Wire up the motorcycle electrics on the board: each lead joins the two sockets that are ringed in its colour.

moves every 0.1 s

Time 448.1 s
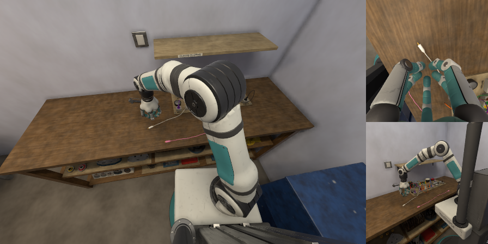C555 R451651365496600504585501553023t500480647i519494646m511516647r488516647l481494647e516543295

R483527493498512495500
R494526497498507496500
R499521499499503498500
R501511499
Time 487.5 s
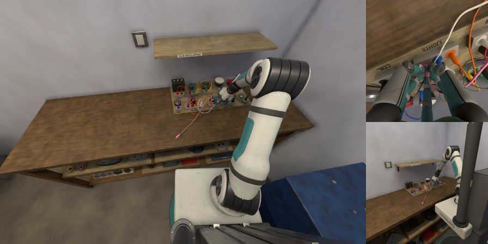C555 R571666416482592534462462584005t500487644i510498647m505509646r495508645l490498646e561549314

R500499499
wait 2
R500500499t500521485i464510468m481472471r519473472l534510470
R500501499t500511493i480505484m490484486r510485486l519505485
R500502499t500498500i500498496m502501498r498501498l500499497
Rt500494502i508496499m507507501r494507501l492496500
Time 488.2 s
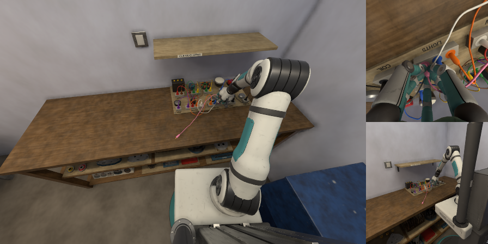C555 R571666416482592534462461584007t500486645i511498646m505509645r494509645l489497646e561549314

R501500499t500493503i509496500m507508502r493508502l491496501
R501498498t500493502i508496501m507508502r493508502l491496501
R502494494503500501500t500497501i504498501m505506501r497504501l496499501
R504490489506500502500t500500499i500500501m504504501r500501501l500500501
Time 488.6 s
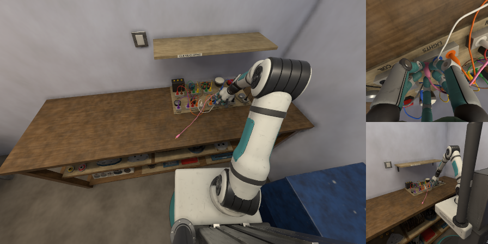C555 R571666415481592536463460584026t500479647i520494646m512517646r487517646l480493646e562548313

R507486485506500502500t500502500r501499500l501500500
R507482484504500502500
R506474485502500502500m498498500
R506467484501502501500
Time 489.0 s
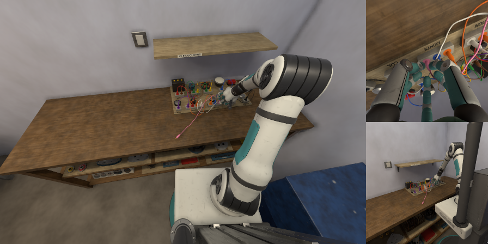C555 R573658409479588542464453581026t500481647i519494647m514519647r488516647l481494646e562542304

R501464477499508502500
R492467469497513505500m498498500
R478478468494515507500
R466491470491515508500
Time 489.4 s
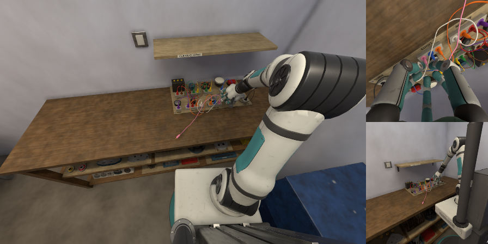C555 R572645400480588543478454586024t500481647i518494647m512516647r488516647l481494646e557534290

R461500474489515507500
R462501476489515507500
R464501477490515506500
R465501477490515506500
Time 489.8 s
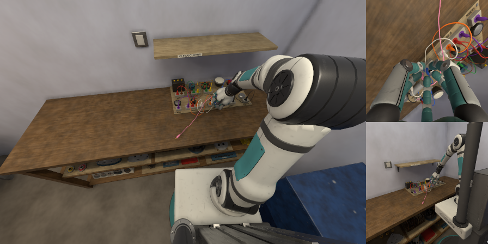C555 R554645387480593532505468595023t500481647i518494647m511516647r488516647l481494646e552532282

R466502477490516505500
R466502477490517504500
R465501478491517503500
R465501477491517503500
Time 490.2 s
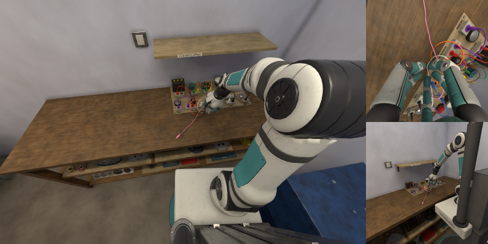C555 R539646377482596523530483594023t500481647i518494647m511516647r488516647l481494646e548530277

R464501476491517502500
R462501475491517501500
R459501474492518500500
R457502471493517499500
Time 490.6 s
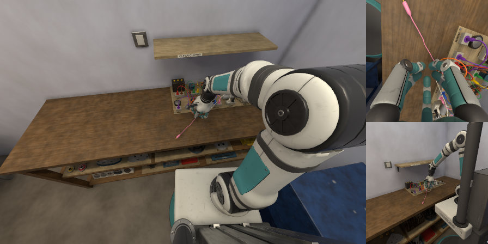C555 R525647368486598516551493586023t500481647i518494647m511516647r488516647l481494646e546530273

R455502470494516498500
R455502470495514498500
R456507471496511497500
R459512474496509496500
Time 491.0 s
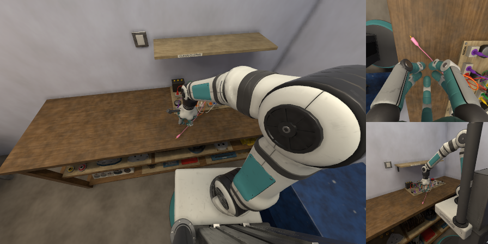C555 R503649353494599511569497572023t500481647i518494647m511516647r488516647l481494646e543529271

R471521482494508496500
R485528490493508496500
R495528497495506497500
R499522500498503498500
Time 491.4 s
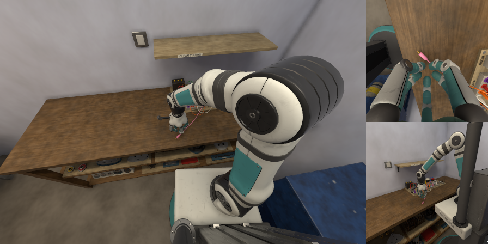C555 R495659348501600503576497565023t500481647i518494647m511516647r488516647l481494646e536532280

R501512499
hold
R501499499
hold
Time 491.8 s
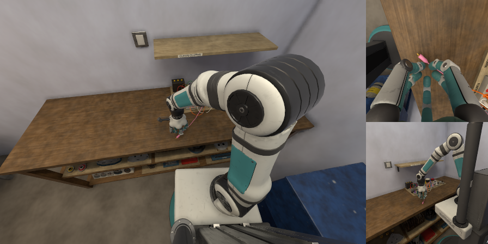C555 R495663348503600502577497564023t500481647i518494647m511516647r488516647l481494646e534533282

hold
hold
hold
R502499500
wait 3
Rt500488499i503499500m502502500r499502500l498499500
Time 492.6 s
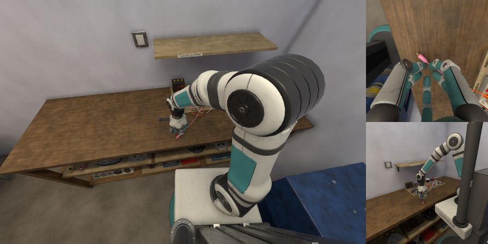C555 R495663348502600502577497564023t500481647i518494647m511516647r488516647l481494646e534533282

hold
Rt500487499
Rt500491500r499501500l499500500
hold
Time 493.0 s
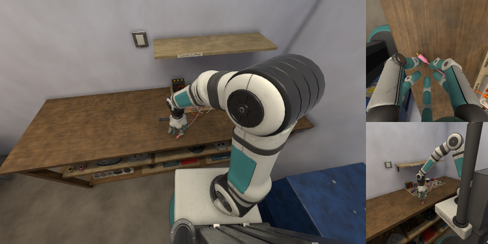C555 R495663348502600502577497564034t500468646i521493647m513517647r487518647l479493646e534533282

hold
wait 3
Ri496501499l503501500
hold
Rl503501500
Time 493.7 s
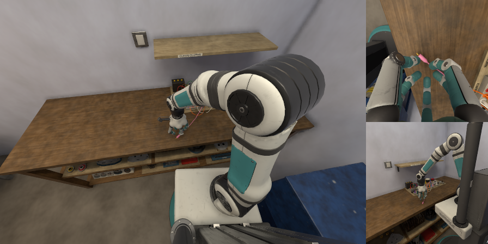C555 R495663348502600502577497564038t500464646i519494646m513518647r487518646l481494647e534533282

Ri498501500
hold
hold
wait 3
R501505498499496500500
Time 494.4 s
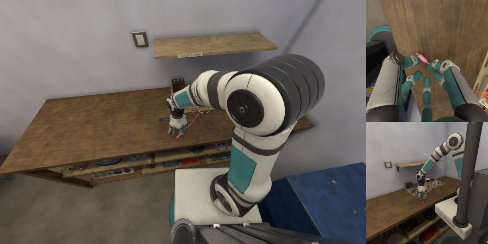C555 R495663348502600502577497564038t500464646i517495646m513518647r487518646l482494646e534533282

R502512497499492500500
R502516497500489500500
R502516497500488501500
R501515498500491501500
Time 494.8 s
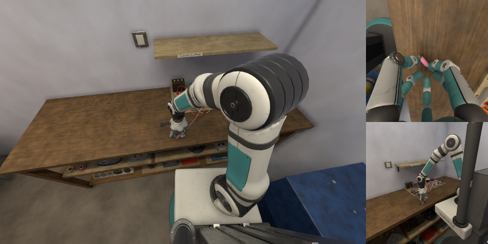C555 R495669347502600502567497574038t500464646i517495646m513518647r487518646l482494646e532534285

R501514499500496500500
R501511499
R501508499
R501506499
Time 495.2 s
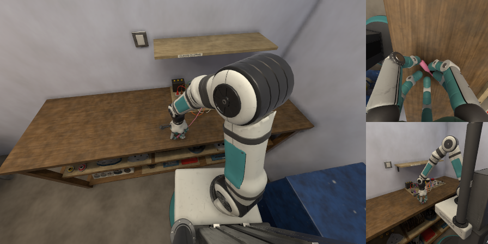C555 R495675347502600502564498577038t500464646i517495646m513518647r487518646l482494646e530535289

R501505499
R501504499
R501503499
hold
